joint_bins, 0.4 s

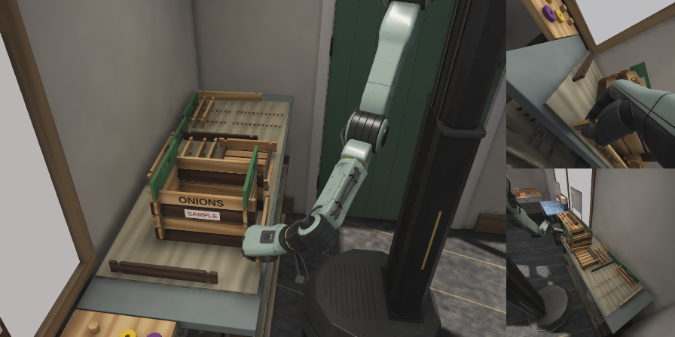R joints -68 33 47 -50 -91 69, 443 448 53, 9 -45 -89, 99 -7 14, 0, tips 20 45 148, 22 68 150, 8 53 79, -13 45 71. Torso joints 787. Base. Camera 352 1271 948, 10 -81 -58, -99 -12 -1

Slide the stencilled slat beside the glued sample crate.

127 132 120 128 130 131 0 128 128 128 128 128 128 128 128 128 128 128 128 128 128 128 128
